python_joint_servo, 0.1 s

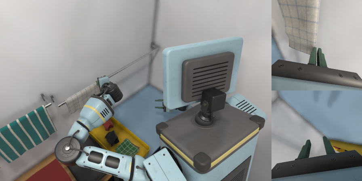R joints 23 13 -14 124 21 -64 -55, 506 -137 137, 76 40 -51, -65 38 -66, 40. L joints 122 54 -87 118 40 -73 159, 604 249 446, 92 5 -38, 38 -5 92, 5. Torso joints 463. Base. Camera -122 456 1099, 60 -39 -70, -52 -85 2
right.servo_j([0.401, 0.220, -0.245, 2.162, 0.368, -1.123, -0.962])
right.gripper.move(0.040)
left.servo_j([2.138, 0.934, -1.520, 2.052, 0.695, -1.281, 2.781])
left.gripper.move(0.005)
torso.move(0.463)
base.move(0.000, 0.000, 0.000)

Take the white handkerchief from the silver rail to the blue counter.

left.servo_j([2.134, 0.938, -1.520, 2.060, 0.690, -1.283, 2.786])
left.gripper.move(0.002)
